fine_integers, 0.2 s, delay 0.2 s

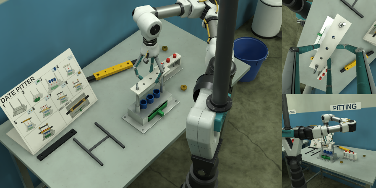R 360 -258 215, -1 -1 -100, 94 -33 0, 61, tips 0 -42 199, 30 18 199, -30 18 199. Base. Camera -115 945 1503, 27 -62 -74, -92 -39 0
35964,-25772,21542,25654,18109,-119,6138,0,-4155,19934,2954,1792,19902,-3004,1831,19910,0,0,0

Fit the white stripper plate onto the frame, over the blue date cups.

36050,-25806,15259,25651,18107,12,4590,0,-2641,19722,2651,741,19726,-2582,692,19717,-9,14,1
